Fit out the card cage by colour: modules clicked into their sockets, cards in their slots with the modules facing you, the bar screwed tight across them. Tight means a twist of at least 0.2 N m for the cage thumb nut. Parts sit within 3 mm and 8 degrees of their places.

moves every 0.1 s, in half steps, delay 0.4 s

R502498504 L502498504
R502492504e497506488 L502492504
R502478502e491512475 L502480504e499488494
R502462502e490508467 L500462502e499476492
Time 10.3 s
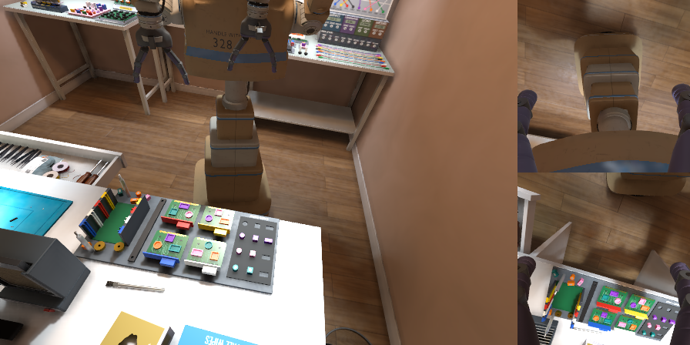C546 R435590427500600500599500514126t500426646i500574647e389508455 L505581445500600500401500486126t500575646i500426647e555503469

R502450502e494498468 L500450502e497466494
R500444504e500480480 L502444504e498460498
R502448504e503468492 L502450504e498462496
R502454504e503460496 L502454504e497464494
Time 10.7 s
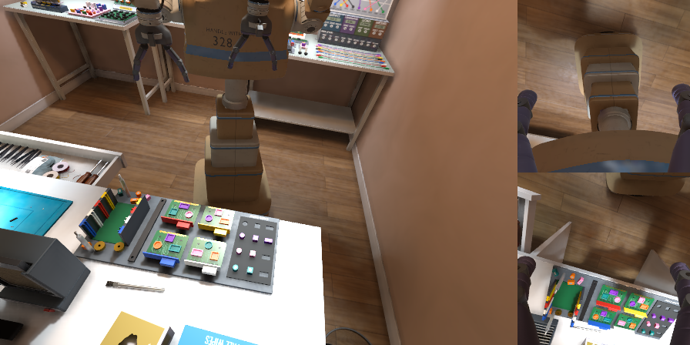C546 R435588427500600500599500514126t500426646i500574647e388509453 L505579445500600500401500486126t500575646i500426647e555502469

R502456504e504458498 L502456502e497464494
R502460502e502460498 L502460502e499466492
R502472502e501468494 L502472502e500476486
L502490504
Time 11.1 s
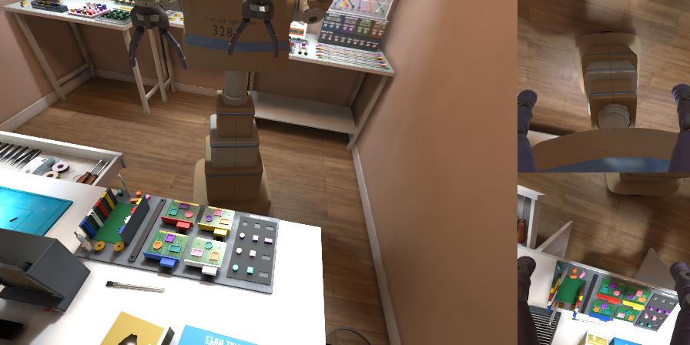C546 R435578427500600500599500514126t500426646i500574647e387505449 L505569445500600500401500486126t500575646i500426647e555494468

hold
hold
hold
hold
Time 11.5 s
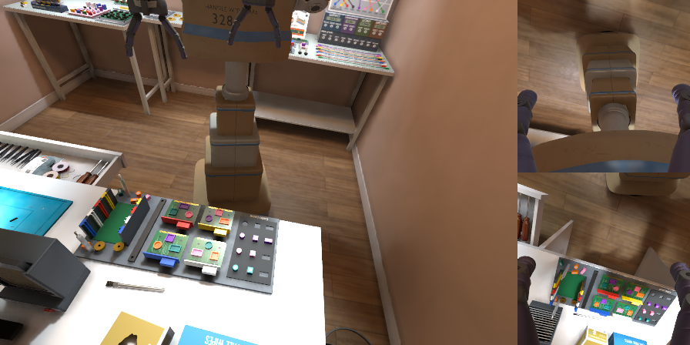C546 R435571427500600500599500514126t500426646i500574647e387497449 L505562445500600500401500486126t500575646i500426647e555487467

hold
B504501502
B510503504
B515506507
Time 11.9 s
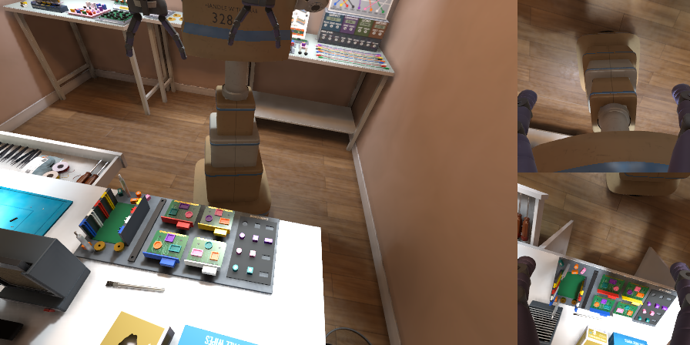C546 R435571427500600500599500514126t500426646i500574647e387497448 L505562445500600500401500486126t500575646i500426647e555487466

B520508509
B525510511
B531511513
B535513515
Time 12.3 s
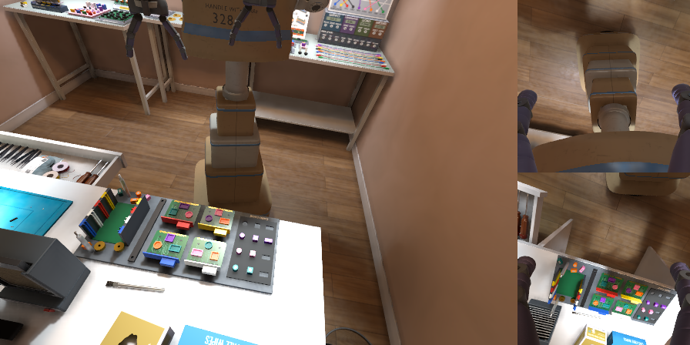C546 R436571425500600500599500514126t500426646i500574647e388497446 L506562444500600500401500485126t500575646i500426647e556487465

B539514517
B541516518
B543517519
B546518520
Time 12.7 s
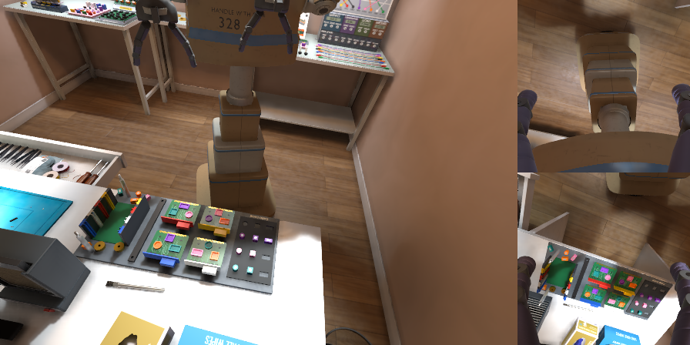C546 R444571414500600500598500517126t500426646i500574647e396497434 L513562435500600500402500482126t500575646i500426647e563487458

B548518521
B548518521
B546517520
B545517520
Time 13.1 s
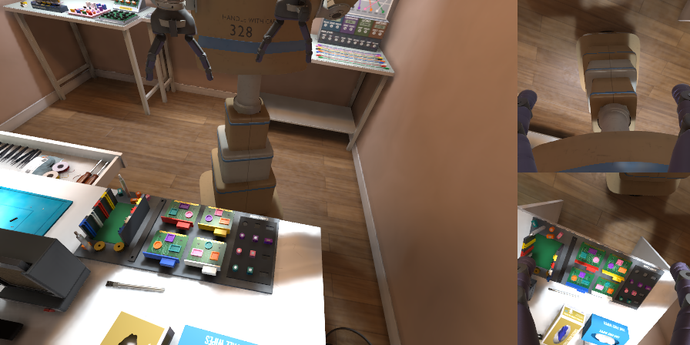C546 R458571396500600500597500522126t500426646i500574647e408497414 L526562420500600500403500477126t500575646i500426647e575487446

B544517519
B540515518
B538514517
B535513515
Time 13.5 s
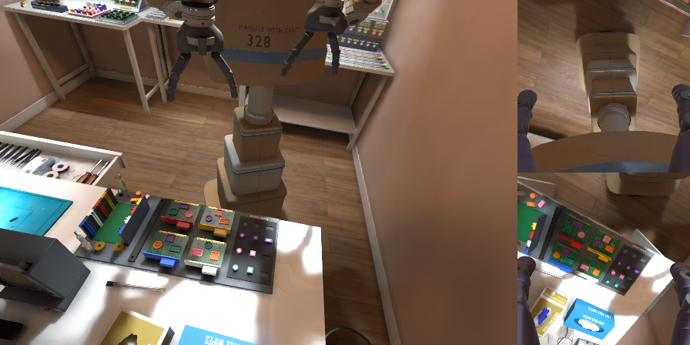C546 R478571374500600500596500529126t500426646i500574647e425497391 L544562403500600500404500471126t500575646i500426647e589487433

B531512513
B525510511
R499496506 B520507509
L499496506 B514505506
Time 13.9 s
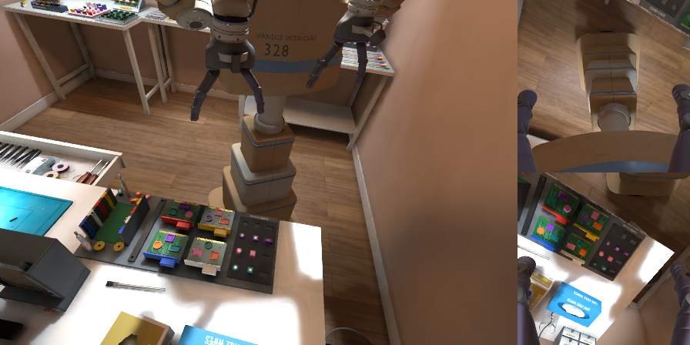C546 R494571358500600500594500534126t500426646i500574647e440497372 L558562390500600500406500466126t500575646i500426647e602487423

B509503504
hold
hold
hold
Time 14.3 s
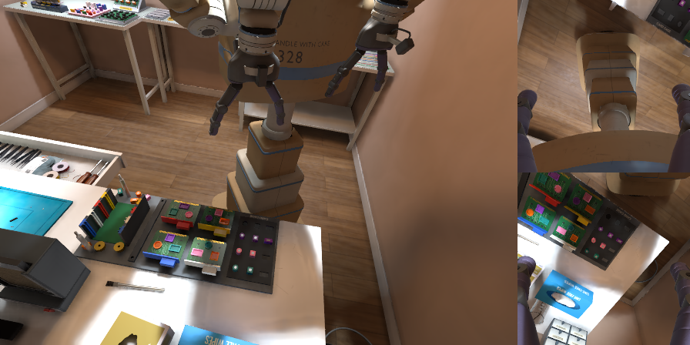C546 R504571349500600500593500537126t500426646i500574647e450497360 L567562383500600500407500463126t500575646i500426647e611487416

hold
hold
E497500
E480502
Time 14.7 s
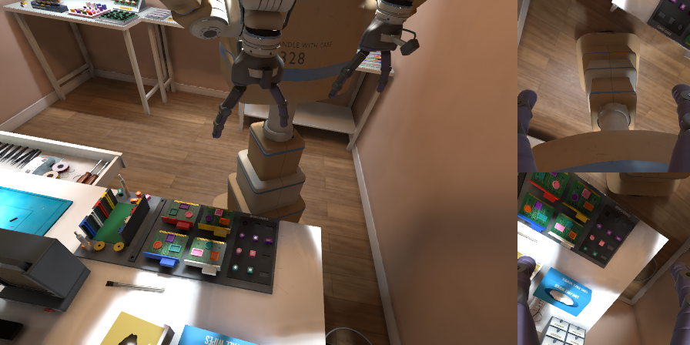C546 R505571348500600500593500537126t500426646i500574647e453497358 L568562382500600500407500463126t500575646i500426647e612487415

E450506
E415510
E384514
E367516
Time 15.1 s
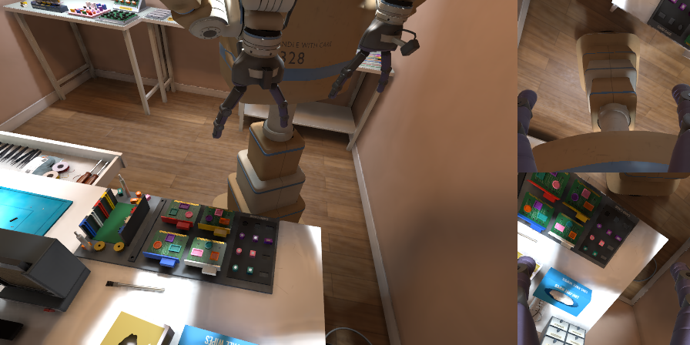C546 R505571348500600500593500537126t500426646i500574647e453497357 L569562382500600500407500463126t500575646i500426647e612487415

E365516
E380515
E409511
E445507
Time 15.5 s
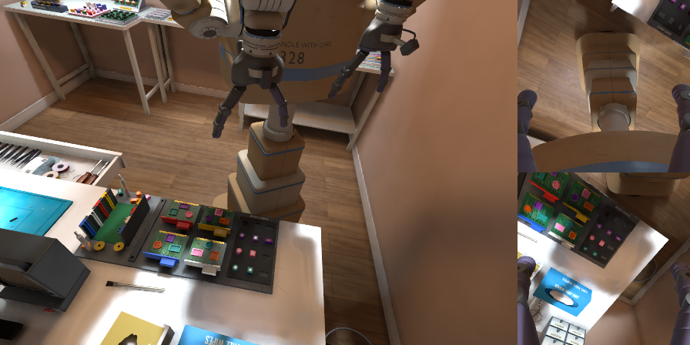C546 R505571348500600500593500537126t500426646i500574647e453497358 L568562382500600500407500463126t500575646i500426647e612487415

hold
hold
hold
hold
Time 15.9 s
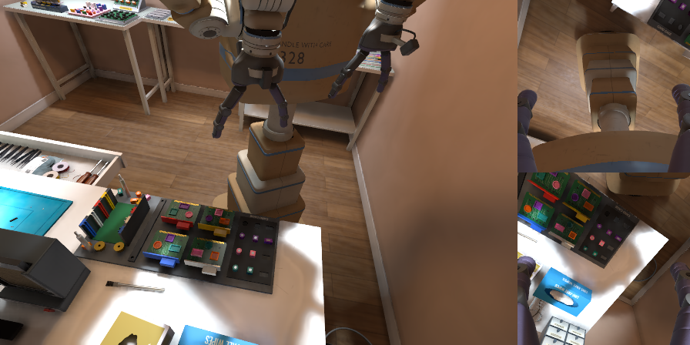C546 R505571348500600500593500537126t500426646i500574647e453497358 L568562382500600500407500463126t500575646i500426647e612487415

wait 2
R501516501500502500500t500508500i500492500e503504497 L507498507
R501538499500504500500t500512500i500488500e503506494 L514498509e510494507
R501564496500506500500t500511500i500489500e504516487 L521498510e515490513
R501582493500508500500t500509499i500490499e507532476 L524498513e520490514
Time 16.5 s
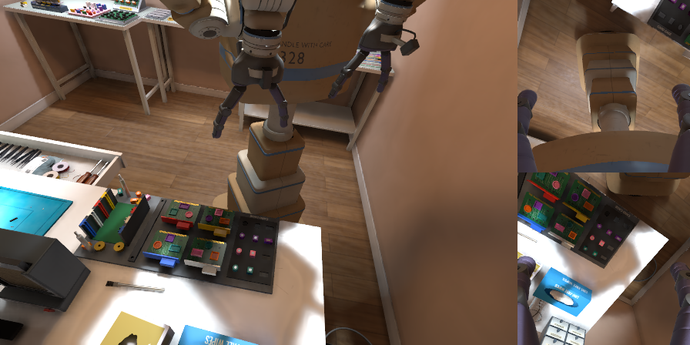C546 R505571348500600500593500537126t500426646i500574647e453497358 L568562382500600500407500463126t500575646i500426647e612487415

R503594492499508499500t500506500i500489500 L530498516e524490519
R502602490499510499500t500505500i500489500 L534498517e525486523
R502604490499510499500t500506500i500488500 L537498517e527484527
R502606490499510499500t500507500i500489500 L538496519e528484529
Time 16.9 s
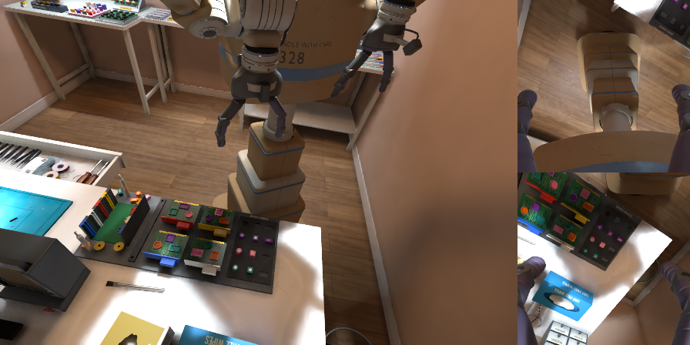C546 R505579347500600501594500535109t500437646i500563647e453498356 L571562383500600500407500463126t500575646i500426647e615486416

R502606490499510499500t500508500i500489500 L539496520e529490524
R502602490497510500500t500508500i500488500 L539498520e531498520
R503606489497510500500t500508500i500488500 L539498520
R503604489499510499500t500508500i500488500 L538498519
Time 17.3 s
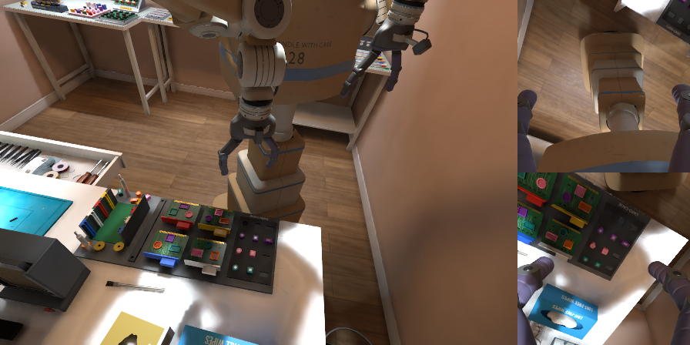C546 R505600344500600501596500528089t500444646i500550647e456509349 L577562386500600500407500463126t500575646i500426647e620483421

R502606487499510499500t500508500i500495500 L537498517
R500604489499510499500t500511500i500495500e514588492 L535498516
R502598490499508499500t500512500 L532498516
R500592492499508499500t500504499i500491498 L527498516
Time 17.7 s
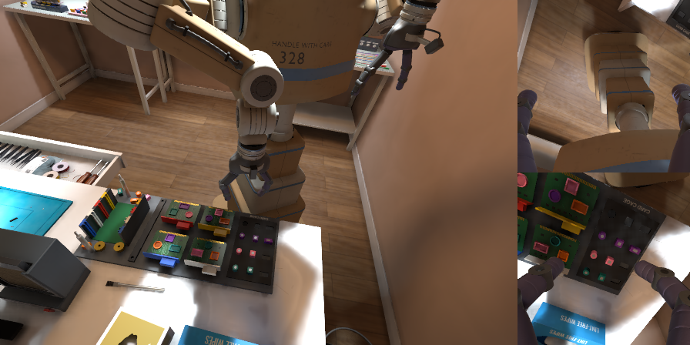C546 R505619342500600501598500522068t500453646i500538647e460523344 L584562389500600500407500463126t500575646i500426647e627482426

R501570493497506500500t500514496i500475492 L520498511
R500552494497504500500t500506499i500492498 L515498510
R501526499499502499500t500501501i500507502 L510498507
hold
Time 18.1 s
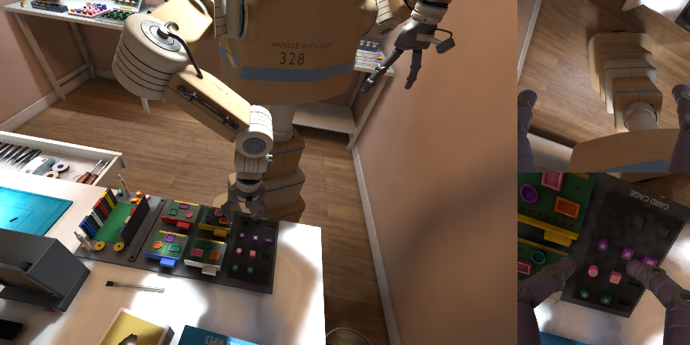C546 R505645339500600501599500514046t500467646i500529647e464540342 L593562392500600500407500463126t500575646i500426647e633483430

R501498501
hold
Ri500502500
R500496503
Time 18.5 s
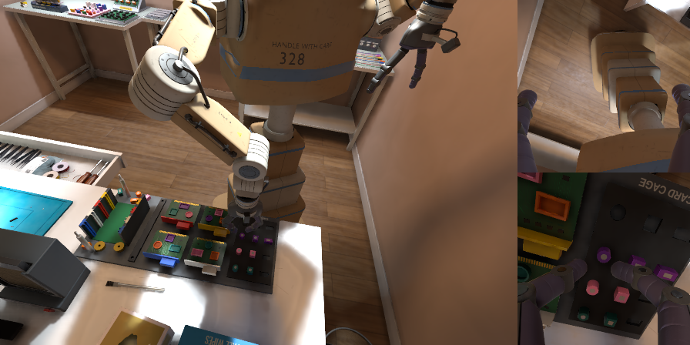C546 R505656337500600500599500511022t500476644i500515643e466549342 L596562393500600500407500463126t500575646i500426647e636483432

hold
hold
L500496506
hold
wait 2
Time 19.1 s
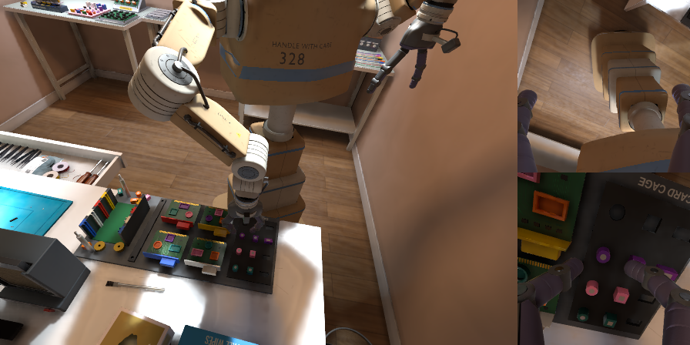C546 R505657337500600500599500511040t500472646i500528647e466549342 L596562393500600500407500463126t500575646i500426647e636483432

R500516503t500505500i500495500
R499532501
R499530501t500505500i500495500
R501516501t500505500i500495500
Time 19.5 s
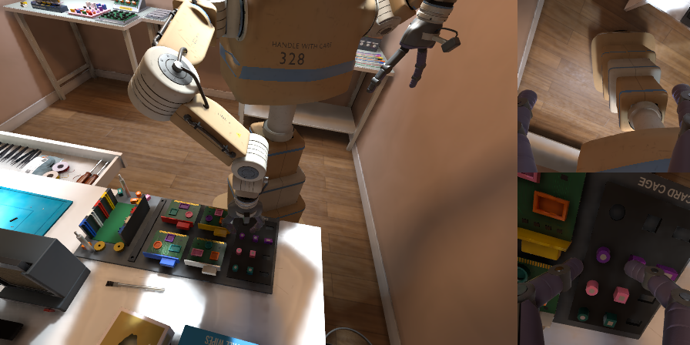C546 R505657337500600500599500511040t500472646i500528647e466549342 L596561394500600500407500463126t500575646i500426647e636483433

R501506501t500505500i500495500
Rt500505500i500495500
R500500503t500505500i500495500
Rt500505500i500495500
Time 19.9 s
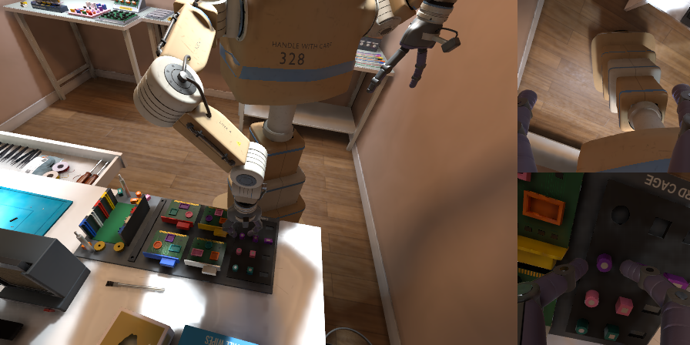C546 R505662337500600501599500511029t500477646i500523647e467553343 L596561393500600500407500463126t500575646i500426647e636483433

Rt500505500i500495500
R500494503t500505500i500495500
Rt500503499i500496498
R499490501t500508496i500486494
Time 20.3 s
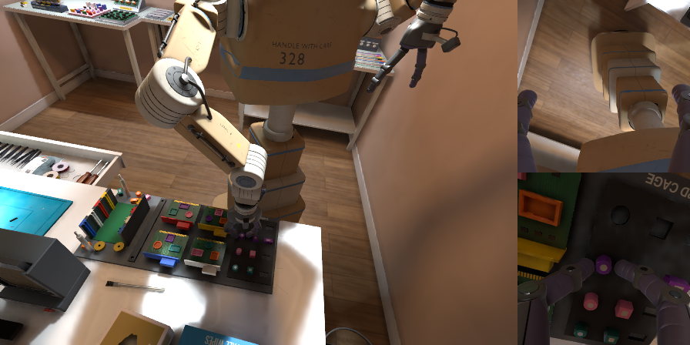C546 R505663337500600500599500511019t500483646i500518647e468554343 L596561394500600500407500463126t500575646i500426647e636483433

R499478501t500514493i500478489
R497462503t500515493i500477489
R482446513t500515493i500477489
R456440524
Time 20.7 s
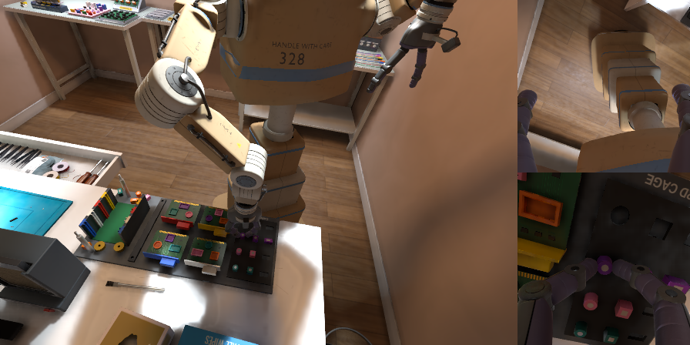C546 R505663337500600500599500511013t500486646i500515647e468554343 L596561394500600500407500463126t500575646i500426647e636483433

R429458536
R411484546
R406502547e409512533 L500498503
R415510545e416516537
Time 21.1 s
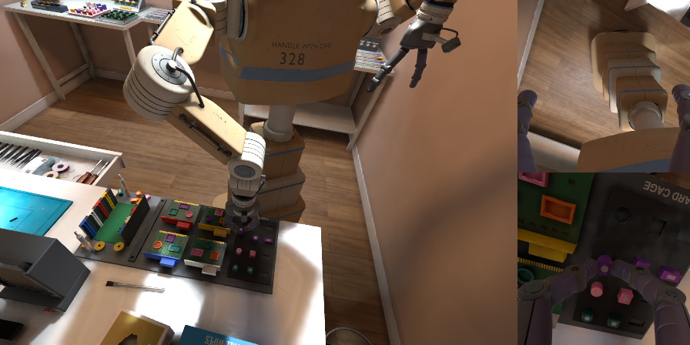C546 R503655339500600500599500511010t500487645i500514646e464549342 L596561393500600500407500463126t500575646i500426647e636483433

R439518532
R464524521
R486516508
R496504504
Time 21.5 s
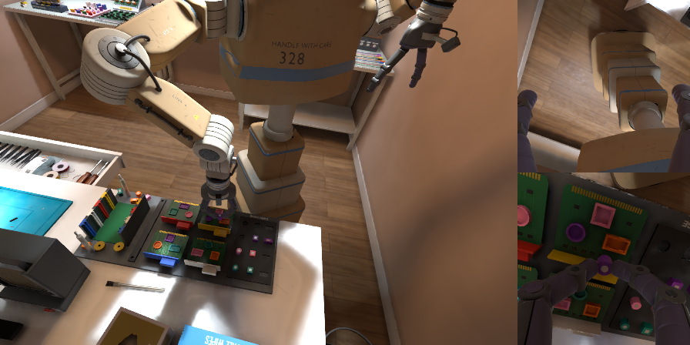C546 R485652347500600500599499511010t500487645i500514646e446546347 L596561394500600500407500463126t500575646i500426647e636483432

hold
hold
hold
hold
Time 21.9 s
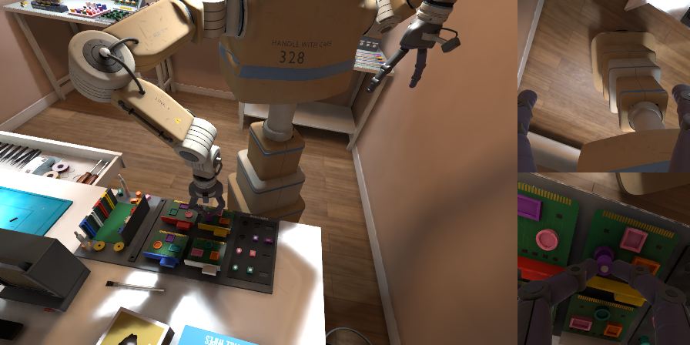C546 R478656350500600500599500511010t500487645i500514646e438549351 L596561393500600500407500463126t500575646i500426647e636482432

R503496503
R506494503
hold
hold
R500496503
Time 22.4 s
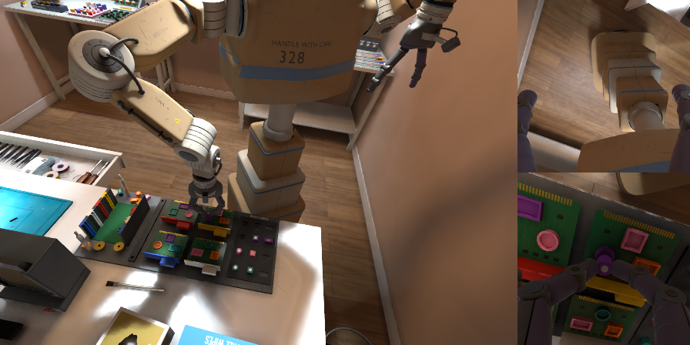C546 R478656351500600500599500511010t500487645i500514646e437549351 L596561394500600500407500463126t500575646i500426647e636482432

hold
R499502501
R499512499
R497518500e503520503
R499514501e499518504
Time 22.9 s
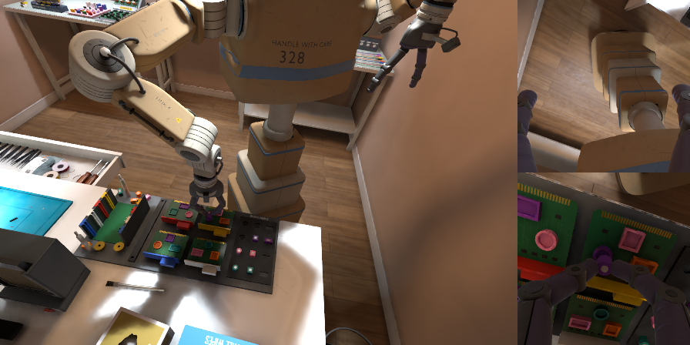C546 R478656351500600500599500511010t500487645i500514646e438549351 L596561393500600500407500463126t500575646i500426647e636482432

R500508503e500514503
R501504501e504512501
R501502501
R501500501
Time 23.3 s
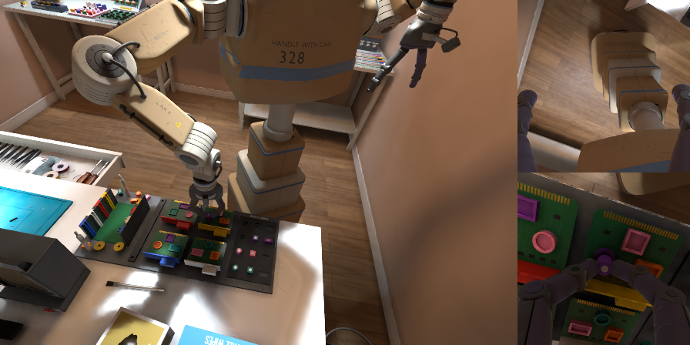C546 R478659350500600501599500511010t500487645i500514646e438551351 L596561393500600500407500463126t500575646i500426647e636482432

hold
hold
R500498503t500508497i500488496
Rt500499500i500499500
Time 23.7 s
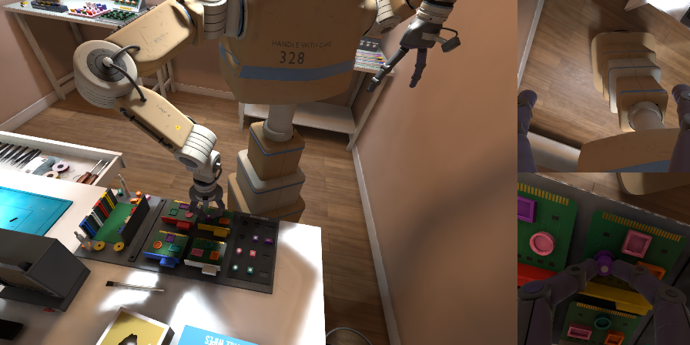C546 R478660350500600500599500511010t500487645i500514646e437553352 L596561394500600500407500463126t500575646i500426647e636483432

Rt500498500i500502500
R500498503t500496500i500504500
R500496503t500489500i500510500
R501490501t500486500i500514500
R506476497t500490500i500510500
R514466489i500505500
R534466469
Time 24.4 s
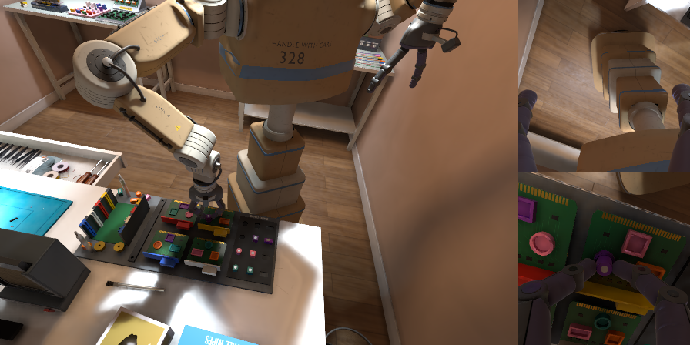C546 R478660350500600500599500511014t500485646i500516646e437553352 L596561393500600500407500463126t500575646i500426647e636483432

R556476448
R568490436
R574500430
R571508433499502501500e591506473
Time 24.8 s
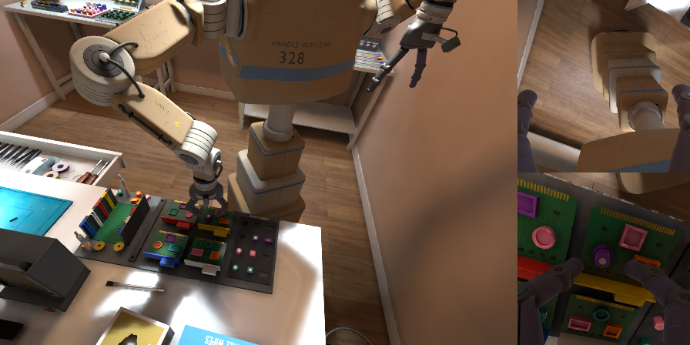C546 R479656349500600500599500511040t500472646i500528646e437551352 L596561394500600500407500463126t500575646i500426647e636483432

R564510440
R551508452
R537506466
R521502482
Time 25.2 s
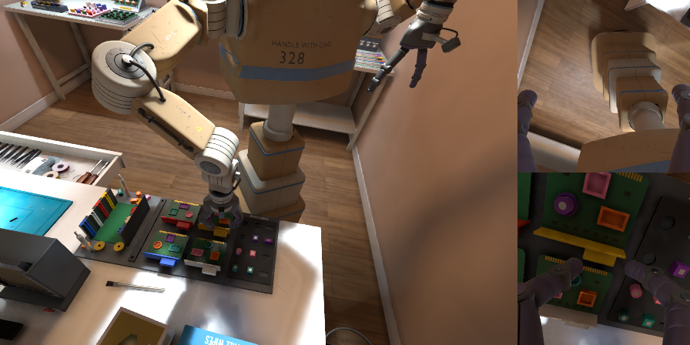C546 R490654338500600501599500511040t500472646i500528646e450551346 L596561393500600500407500463126t500575646i500426647e636483432

hold
hold
hold
hold
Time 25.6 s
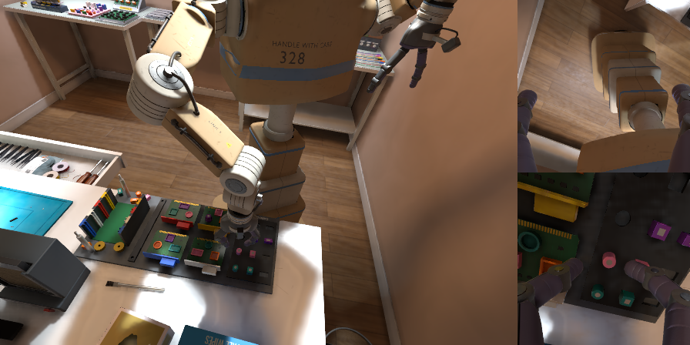C546 R502657325499600501599501510040t500472646i500528646e464552343 L596561393500600500407500463126t500575646i500426647e636482432

hold
R497498503
hold
hold
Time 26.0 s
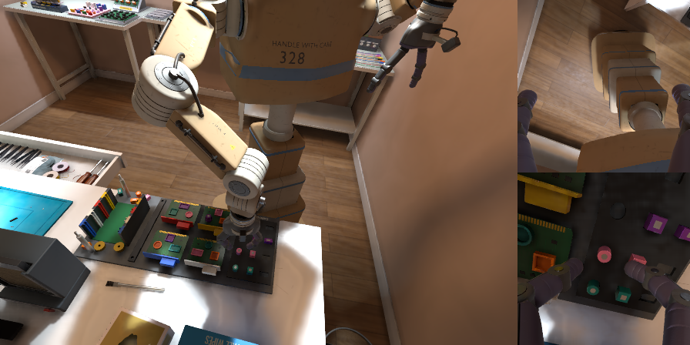C546 R503657325500600500599500510040t500472646i500528646e465553343 L596561394500600500407500463126t500575646i500426647e636482432

hold
R503514503t500504500i500496500
R503530503501498499500
R503530503t500504500i500496500
R501518501t500504500i500496500
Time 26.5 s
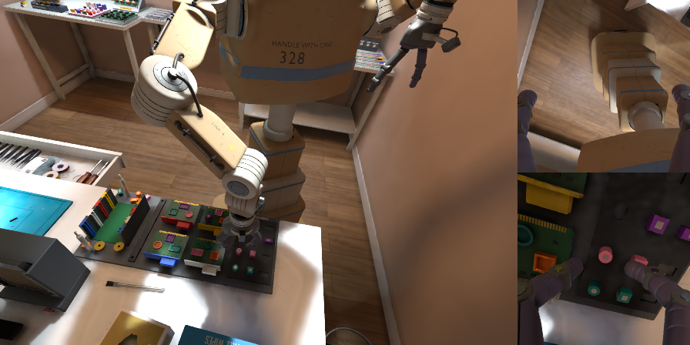C546 R503657325500600500599500510040t500472646i500528646e465553343 L596561394500600500407500463126t500575646i500426647e636483432

R500506503t500504500i500496500
R500502503t500504500i500496500
Rt500504500i500496500
Rt500504500i500496500
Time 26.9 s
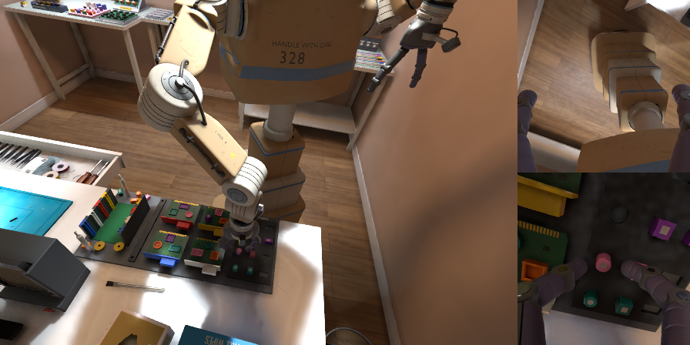C546 R504662325500600501599500511032t500476646i500524646e467556344 L596561394500600500407500463126t500575646i500426647e636483432

Rt500504500i500496500
Rt500504500i500496500
R500494503t500504500i500496500
R500490503t500504500i500496500
